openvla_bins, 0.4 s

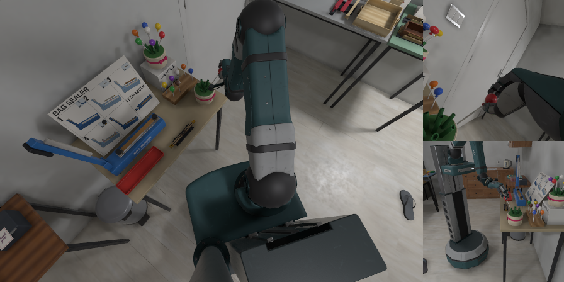R 46 -341 942, -24 -16 96, 15 -98 -13, 22, tips 15 30 124, 22 67 127, 3 66 127. Camera 938, 0 -42 -91

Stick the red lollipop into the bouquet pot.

128 129 130 128 127 128 19 128 128 128 128 128 128 128 128 128
